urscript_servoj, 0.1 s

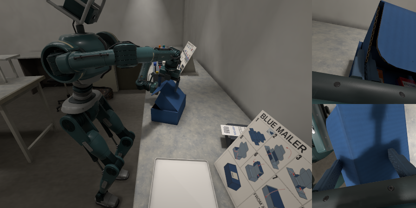R joints 98 8 -104 73 118 -72 -20, 478 49 169, -16 25 -95, 96 -18 -21, 93. L joints 71 42 -122 120 -34 -83 121, 483 139 106, 98 -12 -13, -11 -99 5, 2. Torso joints 401. Base. Camera 586 -865 551, -17 86 -47, 98 18 -4
servoj([1.7147, 0.1465, -1.8208, 1.2687, 2.0553, -1.2622, -0.3469]) # right
rq_move(40) # right
servoj([1.2396, 0.7244, -2.1360, 2.0927, -0.5954, -1.4509, 2.1100]) # left
rq_move(250) # left
set_torso([0.401])
set_base([0.000, 0.000, 0.0000])

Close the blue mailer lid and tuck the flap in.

servoj([1.6746, 0.1295, -1.8116, 1.1905, 2.0803, -1.2939, -0.3985]) # right
rq_move(52) # right
servoj([1.2428, 0.7290, -2.1352, 2.0993, -0.5857, -1.4402, 2.1128]) # left
rq_move(254) # left
